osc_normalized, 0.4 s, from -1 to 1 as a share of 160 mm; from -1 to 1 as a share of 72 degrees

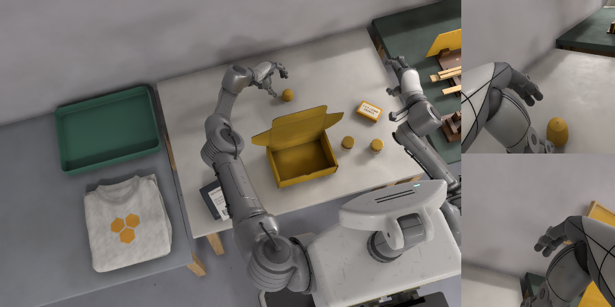R 621 -349 218, 65 7 -76, 75 -25 62, 77, tips 11 5 134, 25 97 136, 7 98 135, -11 44 71. L 770 -10 91, -26 -43 -86, -76 64 -9, 65, tips 12 -10 134, 25 -91 136, 7 -92 135, -11 -43 71. Base. Camera -37 299 1561, 37 -4 -93, -26 -96 -6

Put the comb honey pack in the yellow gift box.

[-0.207, 0.049, -0.569, 0.305, 0.185, -0.192, -0.48, 0.000, 0.000, 0.000, 0.000, 0.000, 0.000, 0.000, 0.000, 0.000, 0.000, 0.000, 0.000, 0.000, 0.000, 0.000, 0.000, 0.000, 0.000, -0.26, 0.000, 0.000, 0.000, 0.000, 0.000, 0.000, 0.000, 0.000, 0.000, 0.000, 0.000, 0.000, 0.000, 0.000, 0.000]
